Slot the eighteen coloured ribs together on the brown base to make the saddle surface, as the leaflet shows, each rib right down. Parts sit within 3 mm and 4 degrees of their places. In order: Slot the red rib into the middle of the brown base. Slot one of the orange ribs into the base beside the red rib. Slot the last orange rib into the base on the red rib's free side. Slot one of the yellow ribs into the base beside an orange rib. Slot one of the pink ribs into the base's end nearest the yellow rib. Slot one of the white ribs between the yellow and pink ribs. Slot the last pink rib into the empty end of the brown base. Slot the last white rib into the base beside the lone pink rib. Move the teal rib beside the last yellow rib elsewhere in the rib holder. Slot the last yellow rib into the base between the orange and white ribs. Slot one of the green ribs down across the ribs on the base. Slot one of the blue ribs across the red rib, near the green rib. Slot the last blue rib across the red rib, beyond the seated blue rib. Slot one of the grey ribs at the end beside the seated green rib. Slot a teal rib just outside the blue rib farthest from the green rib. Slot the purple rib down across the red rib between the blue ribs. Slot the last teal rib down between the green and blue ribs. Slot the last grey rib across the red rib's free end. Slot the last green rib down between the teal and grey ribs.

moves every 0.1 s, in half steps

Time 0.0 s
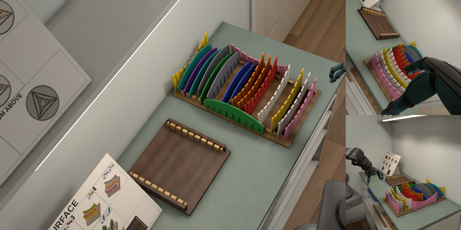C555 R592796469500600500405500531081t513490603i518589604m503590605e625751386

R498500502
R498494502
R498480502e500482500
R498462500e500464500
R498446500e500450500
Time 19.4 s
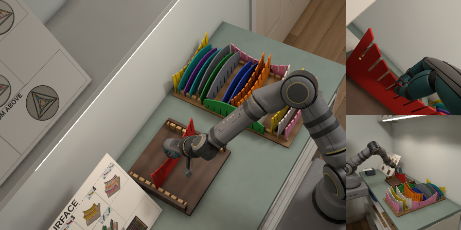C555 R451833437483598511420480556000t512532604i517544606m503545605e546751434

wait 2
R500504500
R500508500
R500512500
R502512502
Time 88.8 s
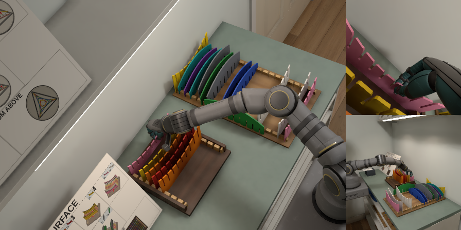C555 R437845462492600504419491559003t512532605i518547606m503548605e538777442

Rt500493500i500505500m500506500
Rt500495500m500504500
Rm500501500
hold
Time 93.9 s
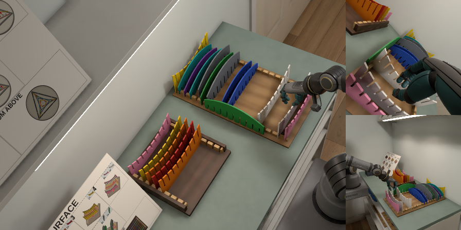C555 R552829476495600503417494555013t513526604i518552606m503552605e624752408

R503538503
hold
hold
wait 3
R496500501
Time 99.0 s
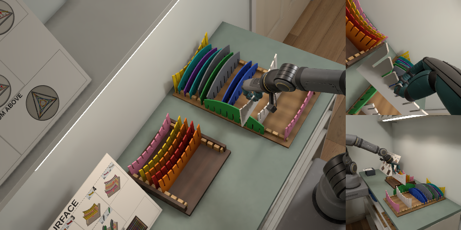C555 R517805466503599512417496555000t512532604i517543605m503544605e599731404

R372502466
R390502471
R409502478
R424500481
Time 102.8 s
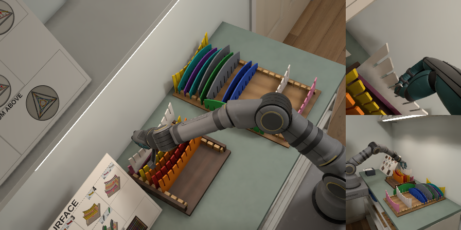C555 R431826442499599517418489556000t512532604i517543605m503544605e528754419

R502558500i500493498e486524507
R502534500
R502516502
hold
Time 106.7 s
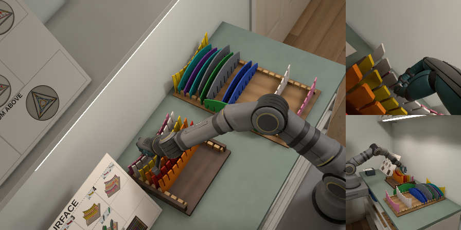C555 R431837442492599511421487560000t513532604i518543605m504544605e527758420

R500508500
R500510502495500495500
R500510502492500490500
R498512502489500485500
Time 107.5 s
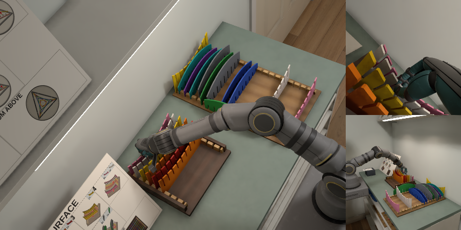C555 R430841442501600505420498559002t512530604i519544606m504545605e525764423

Rt500498500i500502500m500502500
Rt500498500i500502500m500503500
Rt501496500i500504500m500504500
hold
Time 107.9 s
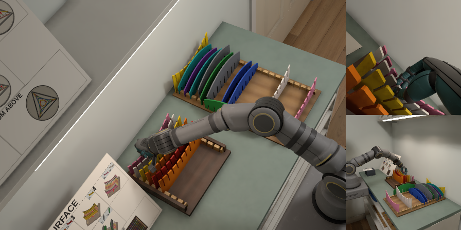C555 R430841442501600505420498559008t513527604i518547605m504549605e525764423

Rt500499500i500506500m500504500
Ri500504500
hold
hold
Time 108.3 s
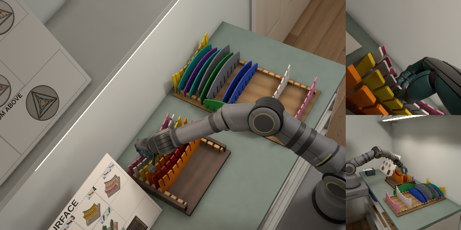C555 R430841442501600505420498559013t513526604i518552605m504552605e525764423

hold
Re501510513
R500500500e508524528
Re512536539
Re513544542
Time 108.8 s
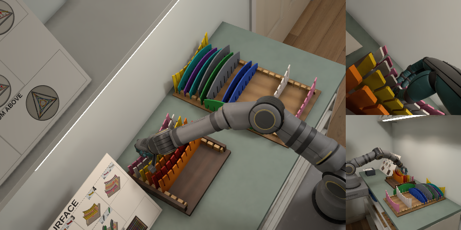C555 R430841442501600505420498559012t513527604i518552605m504552605e526767427

Re513550542
Re514556540
R502498502500500500500e515560536
Re510564529
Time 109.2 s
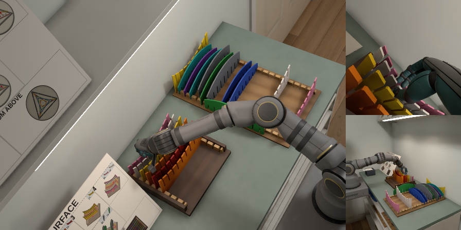C555 R430841442502600504420499559012t512527604i518552605m504552605e528776433

R502498502e510552521
hold
Ri499500500
hold
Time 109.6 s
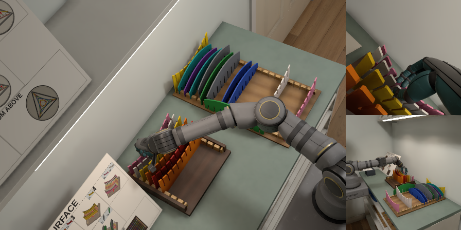C555 R430841442502600505420499559013t512527604i518552605m504552605e529783436

hold
R500480500
R502458502
R502428502
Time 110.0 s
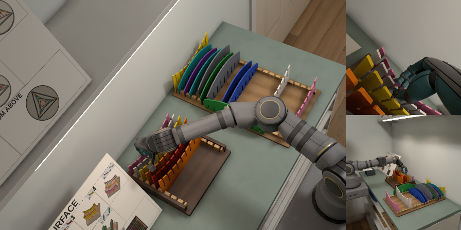C555 R430838442502600504420499559013t512527604i517552605m504552605e530781436

R505408503e508464500
R519402506
R540410513
R569438523
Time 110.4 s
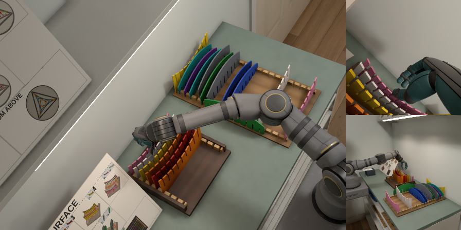C555 R433822443501600505420498559013t512527604i517552605m504552605e533774437

R593464533500498500500e591470551
R614486540
R624494542498498502500
R630500543
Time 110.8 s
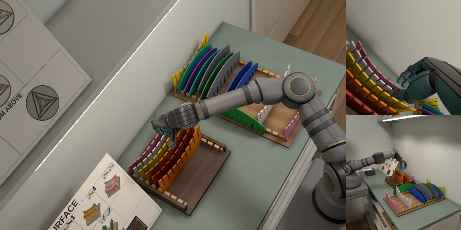C555 R451818450500600505419497559013t512527604i517552605m504552605e551769446

R632502544e633490529
R632502544e635496518
R632500544498498500500e634504507
R632500544e637504493
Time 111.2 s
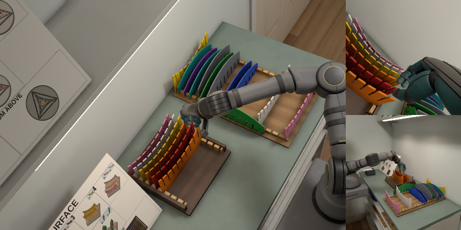C555 R473818457500600504419497558013t512527604i517552605m504552605e575767450

R630500543e637508483
R630502543498498500500e633514472
R630500543500498502500e629520461
R632500544e626526450
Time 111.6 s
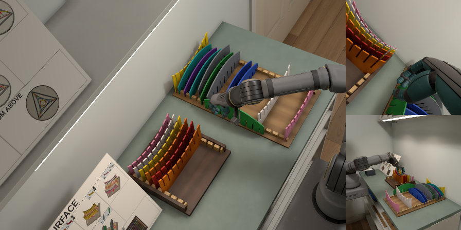C555 R496818465499600504418497557013t512527604i517552605m504552605e598769446

R631500545e615530442
R629500545498498500500e606536435
R629500545e598540429
R630500543498498502500
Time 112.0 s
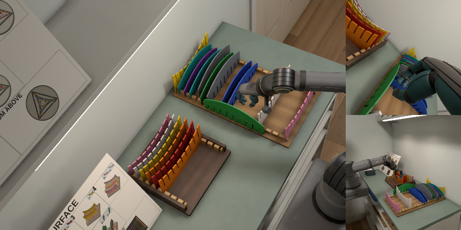C555 R519818473498600504417496556013t512527604i517552605m504552605e618775435

R630500543
R627500545
R627500545e552544432
R625500544500498500500
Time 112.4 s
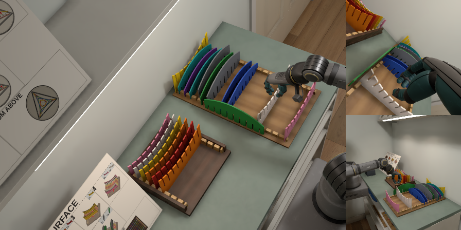C555 R542818480497600503417495556013t512527604i517552605m504552605e630783422

R624504542
R614516540498498502500
R599534534
R571564524e510542474
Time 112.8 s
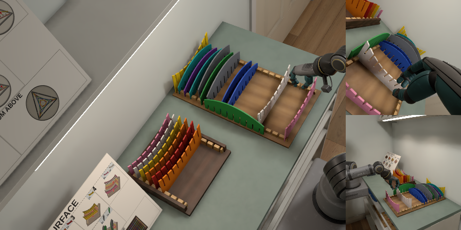C555 R562820487495600502417495555013t512527604i517552605m504552605e635790414

R542586515e507546479
R517586506e500542490
R503568503500500498500
R498540500
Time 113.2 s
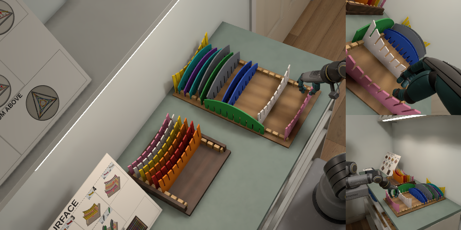C555 R568834489496600502417495555013t512527604i517552605m504552605e636797411

hold
hold
hold
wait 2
R496500501
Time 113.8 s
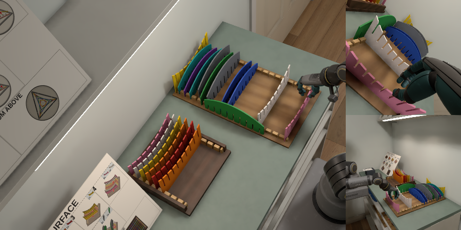C555 R568837489496600502417495555013t512527604i517552605m504552605e636798411

hold
hold
hold
R498514500
R498528500
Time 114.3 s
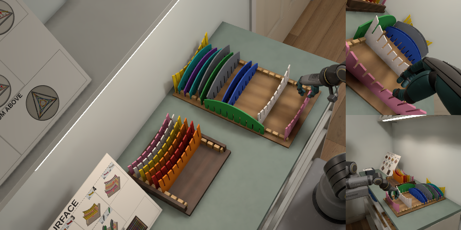C555 R568837489496600503417495555013t512527604i517552605m504552605e636798411

R498542500
R498546502e499524494
R500540502
R498530500
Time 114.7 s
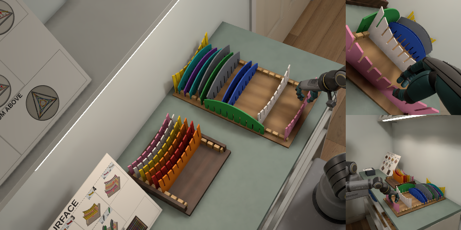C555 R568844489496600502417495555013t512527604i517552605m504552605e635801410

R498518500
hold
hold
Rt500502500i500497500m500497500
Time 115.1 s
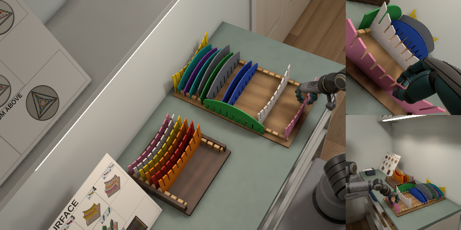C555 R568847489496600502417495555013t512527604i517552605m504552605e635802410

Rt500504500i500495500m500495500
Ri500495500m500495500
Rt500504500i500494500m500495500
Rt500504500i500494500m500495500
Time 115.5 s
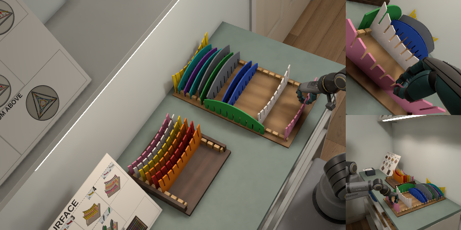C555 R568847489496600502417495555003t513530604i517546606m504547605e635802410

Rm500495500
Rt500502499i500497498m500499499
Rt501508497i500495497m500499498
Rt502513495i499493496m500498497
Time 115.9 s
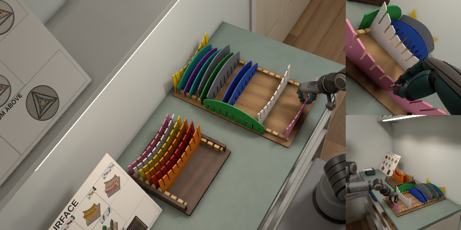C555 R567847489496600502417495555001t513531604i518544605m504545605e635802410

Ri499493497
Rt501511496i499492497m500497499
hold
hold
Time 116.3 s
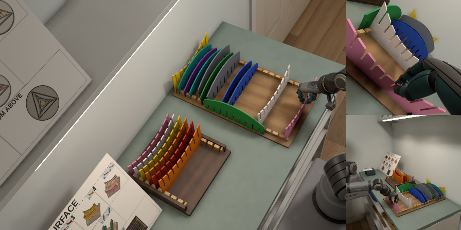C555 R567847489496600502417495555000t513532604i517544605m504545605e635802410

R500488502495500503500
R500474502493500505500
R500454502490500506500
R498438500491500504500
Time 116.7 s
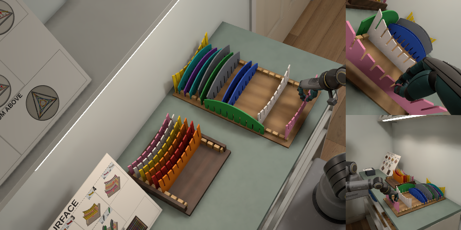C555 R568842489493600498417495555000t513532604i517544605m504545605e635801411

R498412502493500505500e499470514
R498390502e499464514
R498376502e499458512
R495376497498500502500
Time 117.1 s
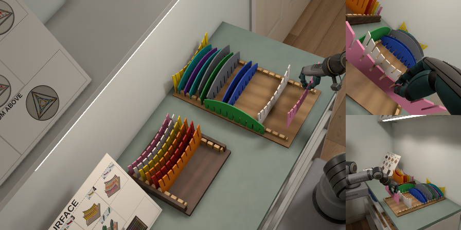C555 R568823489492600496417495555000t513532604i517544605m504545605e635794413

R476390487
R455410474498500502500
R429442460
R412470446e493474511
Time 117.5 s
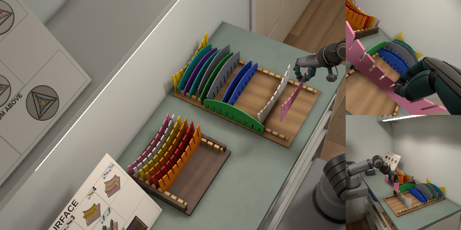C555 R559808484491600495417495555000t513532604i517544605m504545605e634785415

R397492438e490480516
R388500432
R385504429
R385504429500502502500
